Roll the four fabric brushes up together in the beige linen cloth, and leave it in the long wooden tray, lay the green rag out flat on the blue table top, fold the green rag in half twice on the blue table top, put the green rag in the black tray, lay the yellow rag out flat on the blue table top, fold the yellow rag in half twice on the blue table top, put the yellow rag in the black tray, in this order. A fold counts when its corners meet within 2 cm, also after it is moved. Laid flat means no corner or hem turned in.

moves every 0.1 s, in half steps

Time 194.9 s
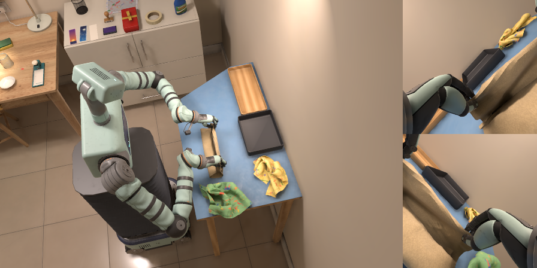C559 R488888440530595506594470518000t513535602i518547604m503548604e443859359 L481888494530595505406531483000t513465603i518454604m504453604e411861553

R468498494502500486500 L461498492503500484500
R468498494502500486500 L463502492505500485500
R468502494503500484500 L464506495503500484500e478512504
R466510496503500484500 L466510496503500484500e480510504
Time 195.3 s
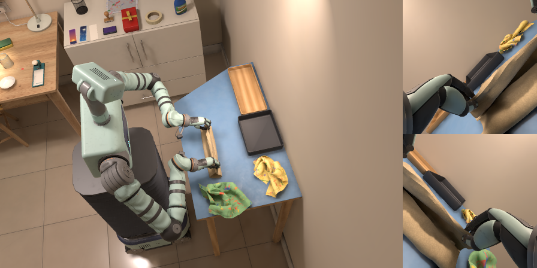C559 R482889438541591508589459517000t513535602i518547604m503548604e438862356 L473889492542591508411542484000t513465603i518454604m504453604e405865554

R464514495503500484500 L466514494502500486500e477514501
R464516493502500486500 L466516494502500486500e475514499
R466518494502500486500 L468518494502500486500e477514499
R470520495504500489500 L472518495503500490500e482512498
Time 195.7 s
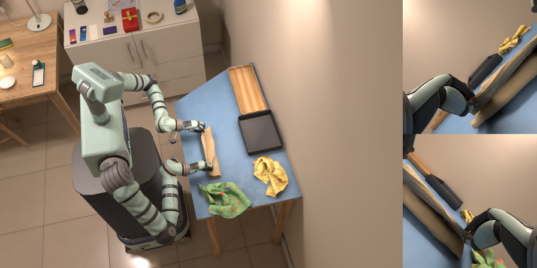C559 R475893437550586510584449516000t513535602i518547604m503548604e432866354 L467893491551586509416552484000t513465603i518454604m504453604e400868554

R474518496503500490500 L476516497502500492500
R480514496500500492500 L482514497500500492500
R484510497500500494500 L486510498502500494500
R490506499
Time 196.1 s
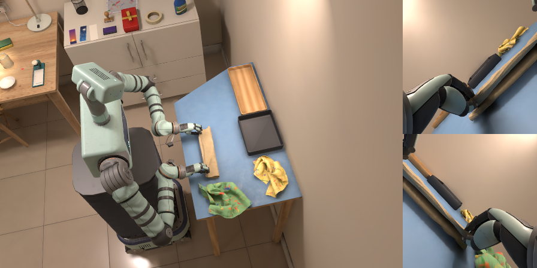C559 R471896436555583511582444515000t513535602i518547604m503548604e428868353 L464896491555583510418556485000t513465603i518454604m504453604e397870554

L496500499
hold
hold
R496498499499500504500 L494500500499500504500
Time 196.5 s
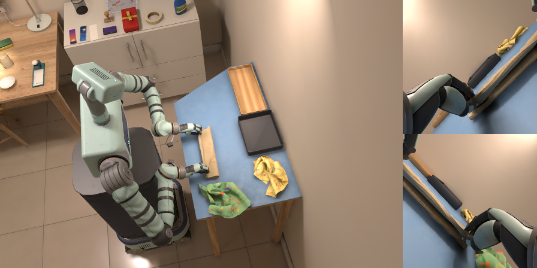C559 R471896436555583511582444515000t513535602i518547604m503548604e427868353 L463896490555583511418556485000t513465603i518454604m504453604e396870554

R492500500500500506500 L492502500498500506500
R490502499500500508500 L492502500498500508500
R490502497498500508500 L492500500498500508500
R494500498498500506500
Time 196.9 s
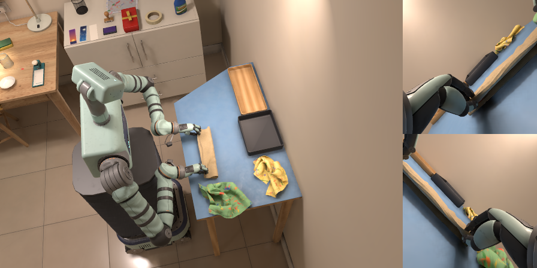C559 R469897436550586510585449516000t513535602i518547604m503548604e427868353 L462897490550586509415551484000t513465603i518454604m504453604e395871554

L496498499501500503500
hold
hold
Lt500496499
Rt500494502i500506502m500508502 Lt500505501i500495501m500492501
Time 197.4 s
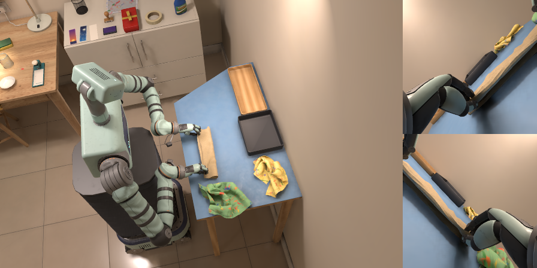C559 R469897436549587510585450516000t513535602i518547604m503548604e427868353 L462897490549587509415550485000t513465603i518454604m504453604e395871553

Rt499476504i500522503m500522503 Lt499524503i500478503m500482502
Rt499464502i500532501m500526502 Lt499536502i500467502m500472502
Rt500469500i500527499m500525499 Lt500532501i500471500
Rt500481498m500516498 Lt500520499m500482499
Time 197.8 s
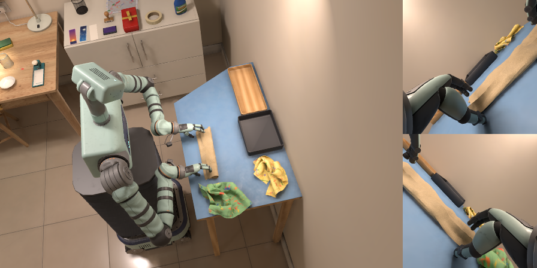C559 R469897436549587510585450516056t512508606i518578606m503575606e427868353 L462897490549587509415550484056t512493606i518422607m504426607e395871553

Rt500487498i500506499 Lt500511498i500494498
Rt500487498m500503500 Lt500511498
Rt500487498 Lt500512497
Rt501486498 Lt501512498
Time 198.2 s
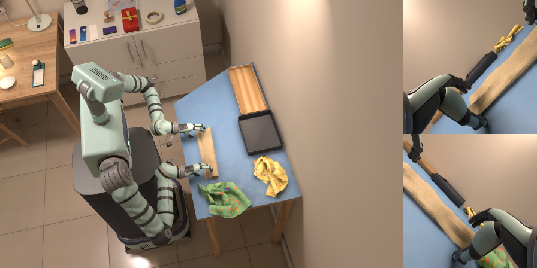C559 R469897436549587510585450516065t512504605i518581605m503581605e427868353 L462897490549587509415550484065t512497605i518419605m504419606e395871553

Rt501485498 Lt501513497
Rt501485498 Lt501513498
Rt501485497 Lt501513498
Rt501485497 Lt501513498
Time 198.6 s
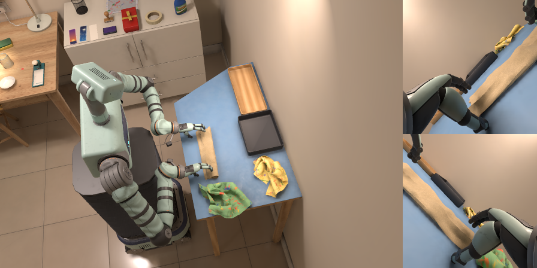C559 R469896436549587510585450516068t512501605i518581605m503581605e427868353 L462896490549587509415550484068t513500605i518419605m504419606e396871553

Rt501485497
Rt501485497 Lt501512497
Lt501512497
R494508498499500502500t501486496 L494504500499500502500
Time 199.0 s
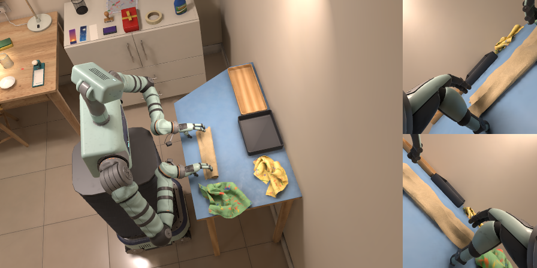C559 R469896436548587509586451516070t512498605i518581605m503581605e427868353 L461896490548587509414549484071t513502604i518419605m504419606e396871553

R489508496500500506500e501498498 L490504499498500506500
R487506496499500510500t501486495 L488502498499500510500
R487502496496500511500t501485495 L485500500498500512500
R487498496496500511500 L485498500498500514500e498500499
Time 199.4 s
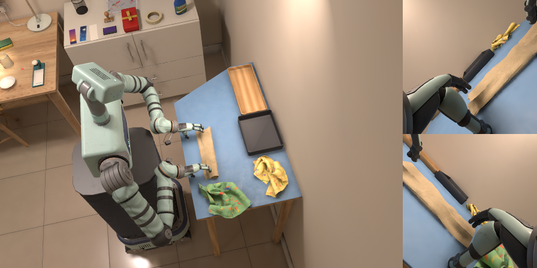C559 R467897435541591508589458517075t514493603i518581605m503581605e427868353 L459897490542590508411543484076t513508603i518419605m504419606e394871553

R488494498498500514500 L490494499498500514500t500504499e503500497
R494488500498502514500t500501500 L494488498498500514500t499496501e504502495
R497486501498500514500t499510503 L498484499497498516500t499492502e504502493
R502480501497500516500t499512504 L502478501497498516500t500491502
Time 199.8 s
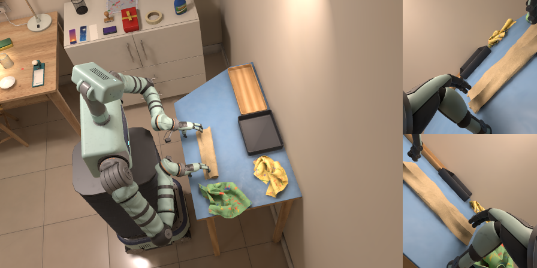C559 R466895435530595506594470517078t513491603i518581605m503581605e427868353 L458895490529595506406530482075t512507603i518419605m504419606e395872552

R504472501497500516500 L503474497497500516500t500494501
R503470505497500516500 L505472497497500516500
R504472508497500516500 L505470497498500514500
R506476506498500514500 L507476498498500514500
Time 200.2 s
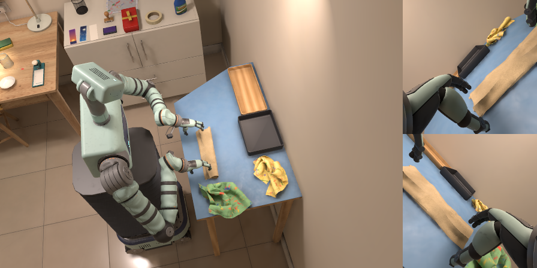C559 R466890436519598504597481518071t513497605i518581605m503581605e429869357 L459890489519598504404520482071t513502604i518419605m504419606e397873548

R510480509500500515500 L509482497495500515500
R515482511500500515500 L516484497493500515500
R519484512502498515500 L520484498492500512500
R521486515504498514500e527490515 L521486498493500510500e525490495
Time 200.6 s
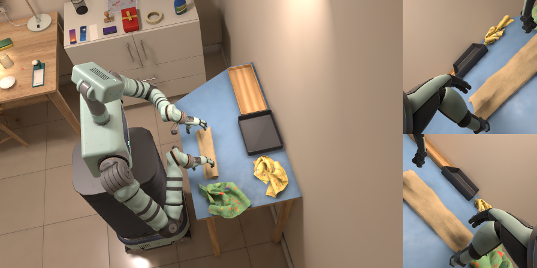C559 R470886438506600505598494519071t513497605i518581605m503581605e433869362 L463886489507600498402507481070t513502604i518419605m504419606e401874544

R522490515505500512500e527488513 L521490498493502510500
R519492512503500509500 L517492499493500508500
R512492508504500508500 L511492497494500505500
R505494504 L505494497
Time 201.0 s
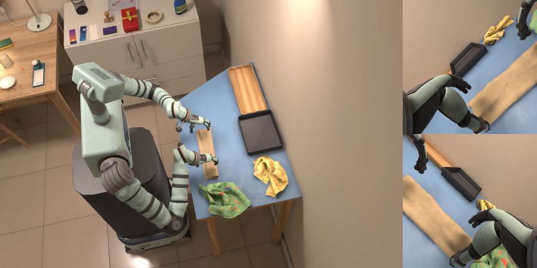C559 R474885441499600508598500518071t513497605i518581605m503581605e438867364 L466885488502600494402500482070t513502604i518419605m504419606e405872544

L500496500498500499500
hold
L498498499500500500500
Rt500502500i500496501m500498500 L498498499t500496500i500504500m500502499
R503492490498500499500t500507500i500490501m500492500 Lt500496501i500503501m500501500
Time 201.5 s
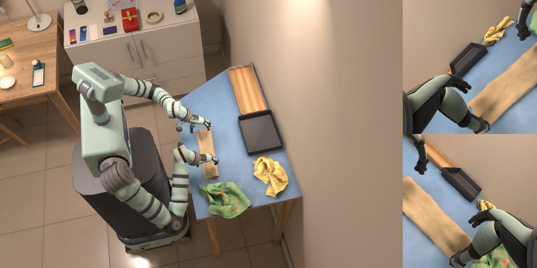C559 R474885441499600508598500518071t513497605i518581605m503581605e438867365 L466885488502600493402500482070t513502604i518419605m504419606e405872544

R507486479496500499500t500511500i500487500m500488500 Lt500491501i500506501m500502500
R507480471496500499500t500510500m500488500 Lt500498500i500501500
R509476465496500499500t500510500i500497500m500495500 L499496497t500495500i500503500m500502500
R513474460494500498500t500503500i500497500m500495500 L504498489502500501500t500493500i500505500m500503500
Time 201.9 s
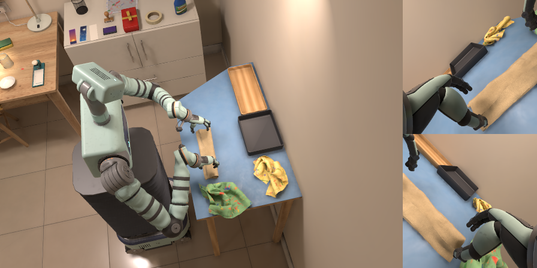C559 R476882435499600505598500518047t513509605i518568605m503568606e438864360 L466885488502600493402500482061t513496605i518424606m504421605e405872544

R513474458494500498500t500502500i500497500 L510498480503502499500t500503500i500499500m500501500
R513474458496500501500t500499500i500499500m500499500 L515500471504502499500
R515474459496500501500t500504499i500497499m500499499 L517502466504502499500
R516474457t500501500i500499500 L518504464504502499500
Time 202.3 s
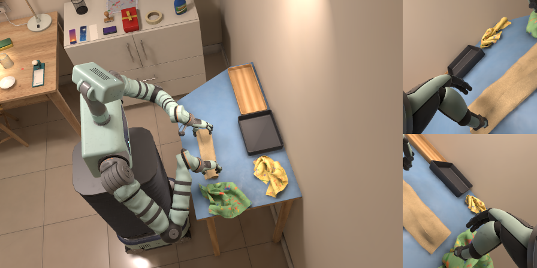C559 R479877427500600502598500519043t513510605i518566605m503566606e438859353 L469885483501600496402501483061t513497605i518424606m504423605e410872538

R515476459t500502500i500498500m500498500 L515506465504502499500
R517478459497500501500i500501500m500500501 L515508467504502499500
R518478457498500506500 L512510468503502499500
R519478458499500510500 L511512472
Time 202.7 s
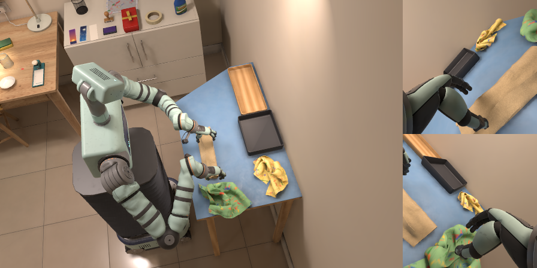C559 R483872417499600500598501519040t513513605i518565605m503565606e437852346 L473888475501600499401501484063t513498605i518423606m504423605e414871531

R521478460496500513500 L508514473503502499500e517492484
R520478464496502513500 L508514475
R518480468498502514500 L505516476
R514486475498500512500 L503520478
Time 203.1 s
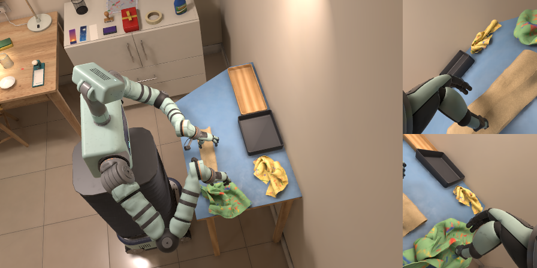C559 R488868407487599499597513518041t513513605i518566605m503566606e438845341 L476892468502600501401502485063t513498605i518423606m504423605e417871527

R508488482498500508500 L502526482
R503492490 L499526489
L497526497
L497522501
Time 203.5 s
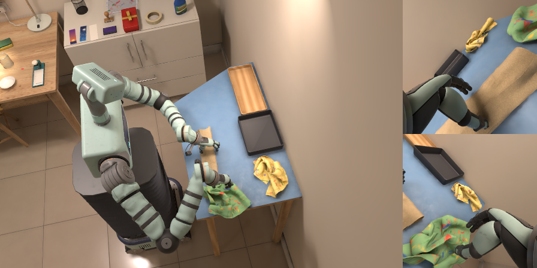C559 R490867404483599498597517518041t513513605i518566605m503566606e438843340 L476898465502600501401502485063t513498605i518423606m504423605e417871526

L497516501
L497508501
hold
hold
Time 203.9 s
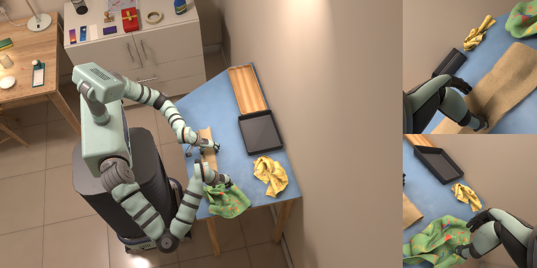C559 R490867404483599498597517518041t513513605i518566605m503566606e438843340 L476901465502600501401502485063t513499605i518423606m504423605e416871526

hold
hold
R497496503
L499496504
R497496503
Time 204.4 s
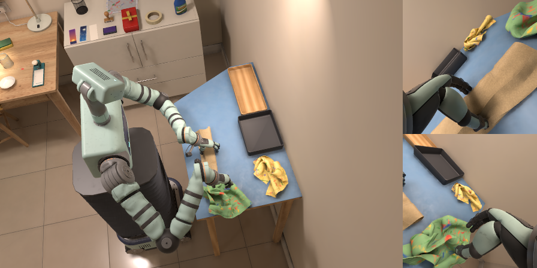C559 R490867405483599498597517518041t513513605i518566605m503566606e439843340 L477901466502600501401502485063t513499605i518423606m504423605e416871527

Lt500500499
L497498501
hold
hold
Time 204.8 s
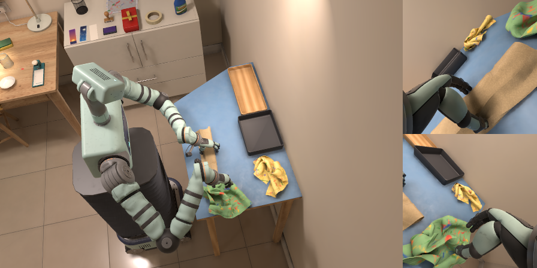C559 R490867405483599498597517518041t513513605i518566605m503566606e439843341 L476901466502600501401502485063t513499604i518423606m504423605e416871527

Lt500500501
hold
Lt500496501i500501500m500502500
Lt500490500i500506500m500508500
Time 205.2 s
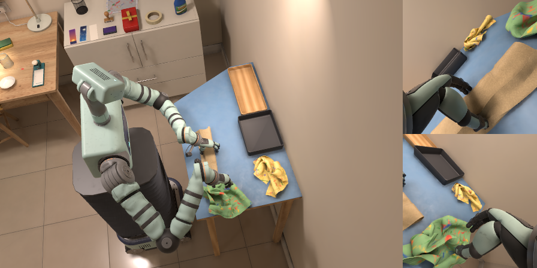C559 R490867405483599498597517518041t513513605i518566605m503566606e439843341 L476901466502600501401502485062t513498605i518424606m504423605e416871527

Lt500489500i500511500m500512500
Lt500490500i500511500m500512500
Lt500490500i500511500m500512500
Lt500501500i500511500m500500499
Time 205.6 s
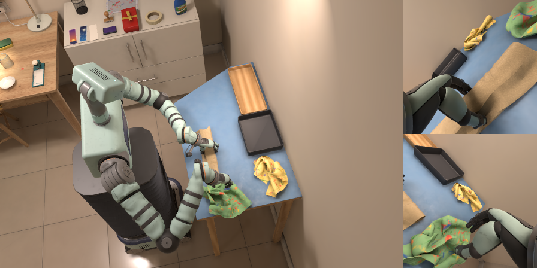C559 R490867405483599498597517518041t513513605i518566605m503566606e439843341 L477901466502600501401502485050t513494605i518432606m504431606e416871527

Li500500499m500501499
Lt500494499i499502499m500502499
Lt500489499i499504499m500506500
Lt500487499i500507499m500506499
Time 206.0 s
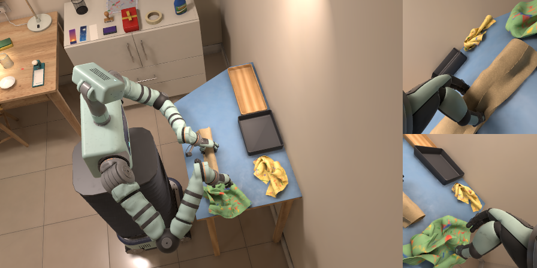C559 R490867405483599498597517518041t513513605i518566605m503566606e439843341 L476901466502600501401502485037t513487604i517438605m504436605e416871527

Lt500489499i500507499m500506499
Lt501491499i500507499m500506499
Lt501493499i500506499m500505500
Lt500494499i500505499m500505500
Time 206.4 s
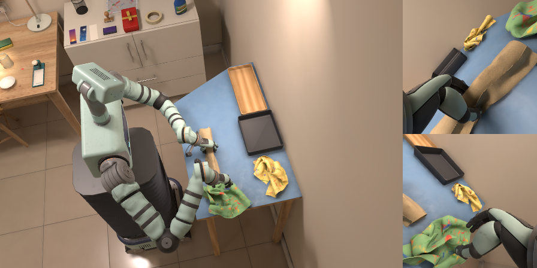C559 R490867405483599498597517518041t513513605i518566605m503566606e439843341 L476901466502600501401502485024t513480604i518443604m504443604e416871527

Lt500493499i500506499m500504500
hold
Lt500492498i500506499m500503499
Lt501492498i500506499m500503499
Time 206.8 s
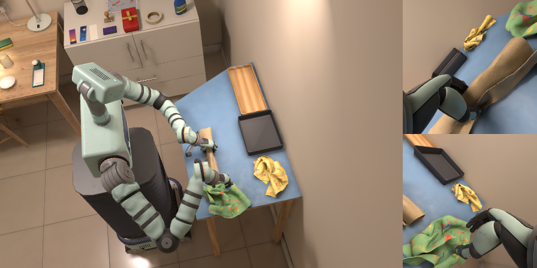C559 R490867405483599498597517518041t513513605i518566605m503566606e439843340 L476901466502600501401502485018t513477603i518447604m504445604e416871527

Lm500503500
Lm500503500
hold
Lt500497500
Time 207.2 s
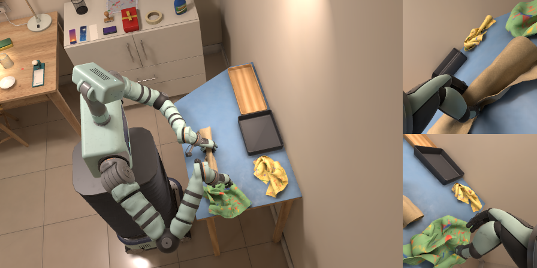C559 R490867405483599498597517518041t513513605i518566605m503566606e439843341 L476901466502600501401502485014t513475603i518449604m504447604e416871527

Lt500499500i500501500m500501500
Lt500500501i500500501
Lt500501501
hold
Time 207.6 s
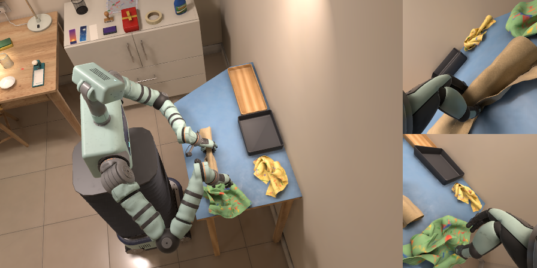C559 R490867405483599498597517518041t513513605i518566605m503566606e439843341 L477901466502600501401502485016t513476604i518448605m504447605e416871527

hold
Lm500502500
hold
hold
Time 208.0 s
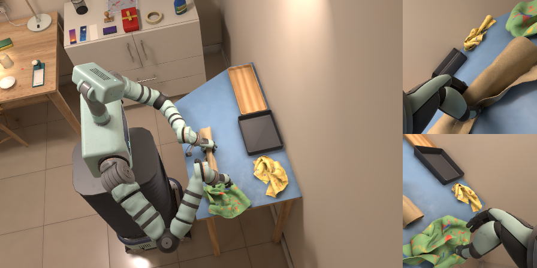C559 R490867405483599498597517518041t513513605i518566605m503566606e439843341 L477901466502600501401502485016t513477604i518448605m504448605e416871527

Lm500501500
hold
hold
hold
hold
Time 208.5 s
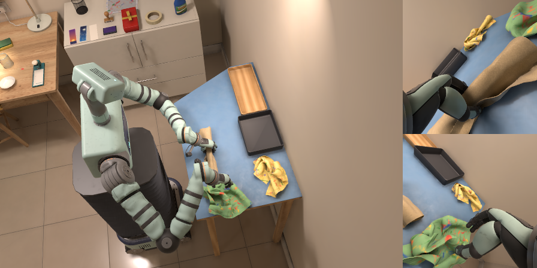C559 R490867405483599498597517518041t513513605i518566605m503566606e439843340 L477901466502600501401502485016t513477604i518448605m504448605e416871527

Lt500498500i500502500m500502500
Lt500494498i500505499m500503499
Lt501490497i499507498m500504498
Lt501490497m500504498
Lm500504499
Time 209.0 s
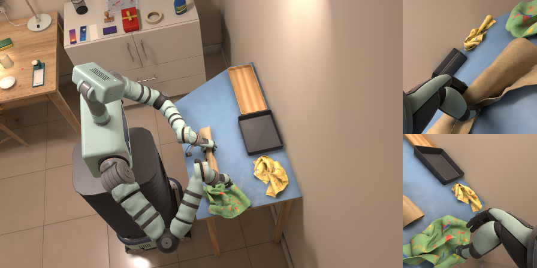C559 R490867405483599498597517518041t513513605i518566605m503566606e439843340 L476901466502600501401502485012t513475603i517450605m504450604e416871527

Li500506498
L497496501
L497492501
L497486501
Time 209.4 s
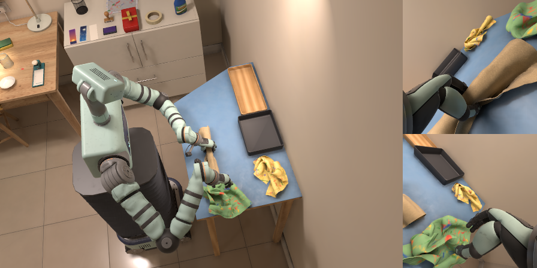C559 R490867405483599498597517518041t513513605i518566605m503566606e439843341 L476900466502600501401502485009t513473603i517451605m504451605e416871526

L497480501t500497500i500503500m500501500e508494500
L499474502t500497499i500503499e508492500
L501472504t500495499i500504499m500502499e507494498
L500474506t500493498i500505498m500503499
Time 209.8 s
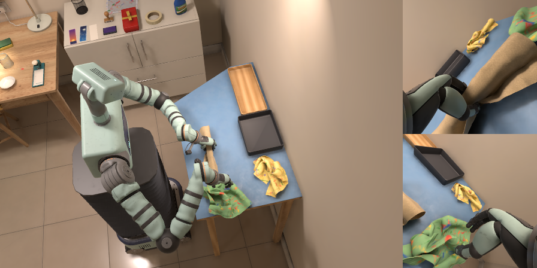C559 R490867405483599498597517518041t513513605i518566605m503566606e439843340 L477896466502600501401502485008t513472603i518452604m504451605e418870526

L502474507
L503474509501500498500
L505476512
L505476512501500498500
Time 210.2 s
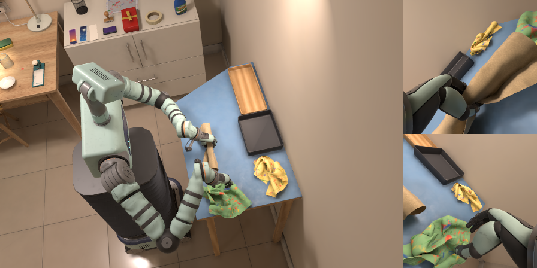C559 R490867405483599498597517518041t513513605i518566605m503566606e439843340 L478891467503600501401503485007t513472603i518453604m504452605e418870527

L503482509
L502488507
hold
Lm500503499
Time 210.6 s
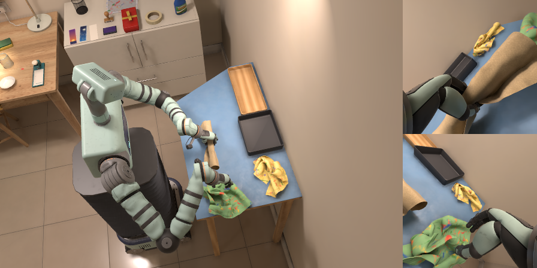C559 R490867405483599498597517518041t513513605i518566605m503566606e439843340 L479889469503600501401503485007t513472603i518453604m504452605e419869527

L497496501i499505499
hold
hold
hold
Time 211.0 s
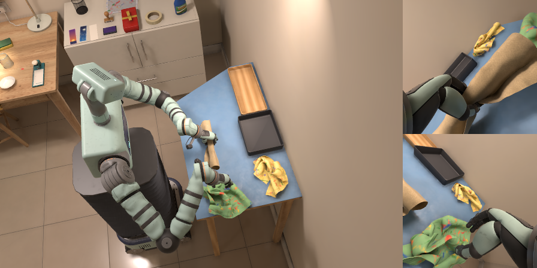C559 R490867405483599498597517518041t513513605i518566605m503566606e439843340 L479888469503600501401503485007t513472603i517453605m504452605e419869527

hold
Lt500495499i500504499m500502499
Li500503499
Lt500496500
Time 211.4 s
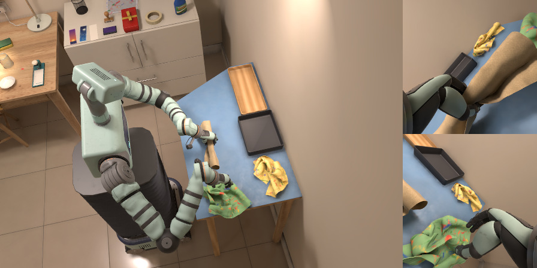C559 R490867405483599498597517518041t513513605i518566605m503566606e439843340 L479889469503600501401503485007t513472603i517453605m503452605e419869527

hold
Lt500497500i500502500m500501500
hold
Lt500497500i500502500
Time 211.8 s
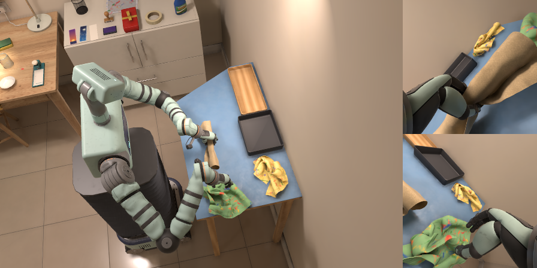C559 R490867405483599498597517518041t513513605i518566605m503566606e439843340 L479889469503600501401503485009t513474604i517452605m503452605e419869527

Lt500498500
hold
hold
Lm500502500
